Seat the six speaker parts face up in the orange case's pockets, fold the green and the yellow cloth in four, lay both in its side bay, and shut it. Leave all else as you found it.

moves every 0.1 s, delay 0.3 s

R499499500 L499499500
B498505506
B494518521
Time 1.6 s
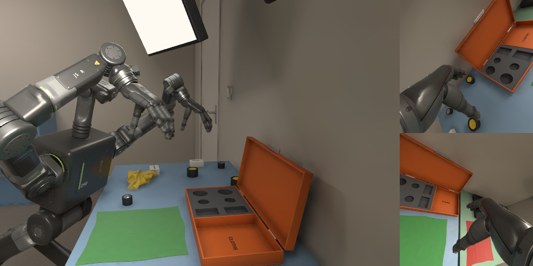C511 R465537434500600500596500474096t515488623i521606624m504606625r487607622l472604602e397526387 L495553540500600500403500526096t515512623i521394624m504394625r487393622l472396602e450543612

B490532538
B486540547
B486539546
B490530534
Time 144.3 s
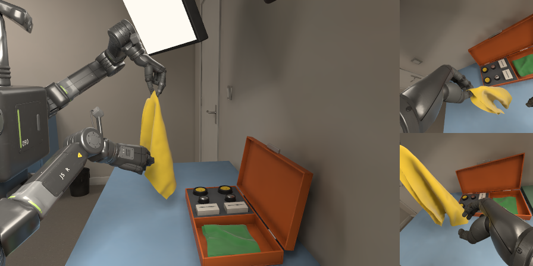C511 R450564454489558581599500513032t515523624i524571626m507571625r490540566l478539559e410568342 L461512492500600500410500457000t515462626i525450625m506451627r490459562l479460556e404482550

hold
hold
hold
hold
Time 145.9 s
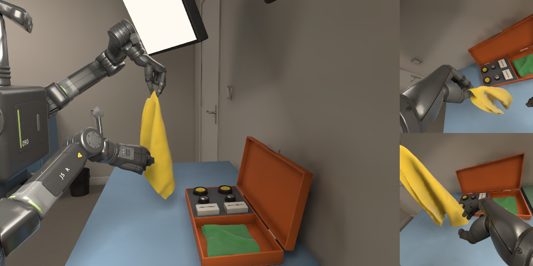C511 R450564454489558581599500513032t515523624i524571626m507571625r490540566l478539559e410568342 L461512492500600500410500457000t515462626i525450625m506451627r490459562l479460556e404482550

hold
hold
hold
hold
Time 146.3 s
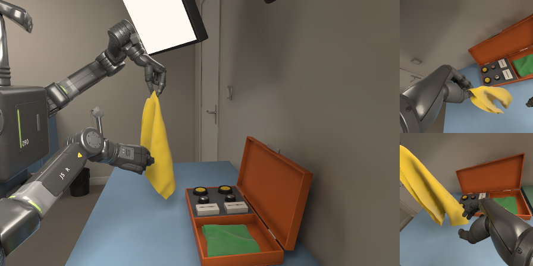C511 R450564454489558581599500513032t515523624i524571626m507571625r490540566l478539559e410568342 L461512492500600500410500457000t515462626i525450625m506451627r490459562l479460556e404482550

hold
hold
R495500508500505500500t500504500i500495500m500495500
R491501515500511500500
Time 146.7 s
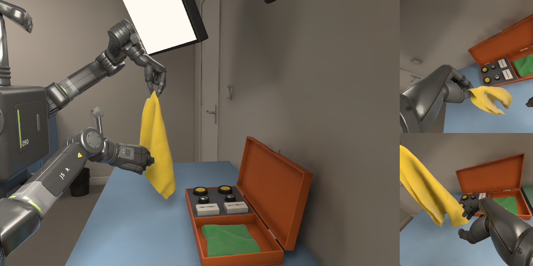C511 R450564454489558581599500513032t515523624i524571626m507571625r490540566l478539559e410568342 L461512492500600500410500457000t515462626i525450625m506451627r490459562l479460556e404482550

R488501521500516500500t500504500
R487500523500519500500i500497499r500500499
R487500524501520500500t500502499m500499499r500501498l501500498
R487500524501519500500t499500500i500499500m500499500r500501500l501500500
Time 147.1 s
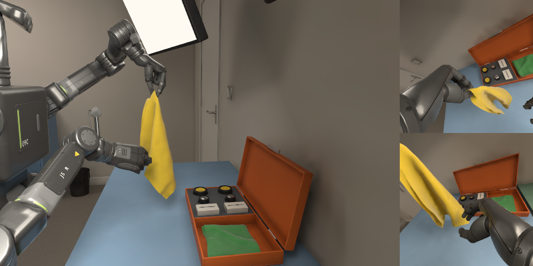C511 R448565458498558582600500503025t515527624i524566626m507567625r490540566l478539559e411572347 L461512491500600500410500457000t515462626i525450625m506451627r490459562l479460556e404482550

R489501523500517500500i500501500r500500501e505517559
R492501522500516500500l500500501e505511554
R497501523500510500500i500501500e504505542
R501501525t500501500
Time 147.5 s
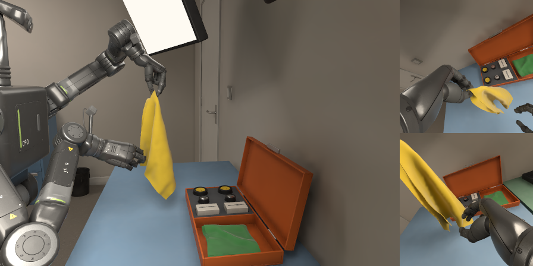C511 R444565469522557579596500473022t515528624i524564625m507565625r490541566l479539559e416587376 L461512492500600500410500457000t515462626i525450625m506451627r490459562l479460556e404482550

R505502524
R506502520
R503501512
hold
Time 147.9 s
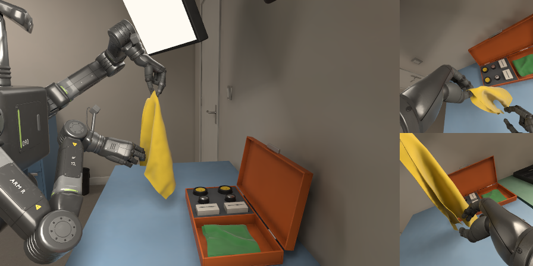C511 R446566479529557577593500464022t515528624i524565625m507565625r490540566l479539560e417588391 L461512492500600500410500457000t515462626i525450625m506451627r490459562l479460556e404482550

hold
Rt500502500i500498500m500497500
Rt500504500i500495500m500495500
R500499499m500495500
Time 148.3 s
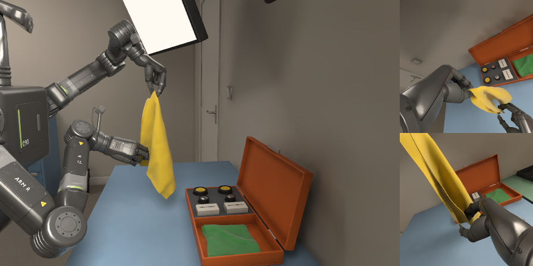C511 R447567483529557577593500464022t515528624i524565625m507565625r490540566l479539560e418588393 L461512492500600500410500457000t515462626i525450625m506451627r490459562l479460556e404483550

Rt500504500i500495500m500495500
Rt500504500i500495500m500495500
Ri500495500m500495500
Rt500504500i500495500m500494500
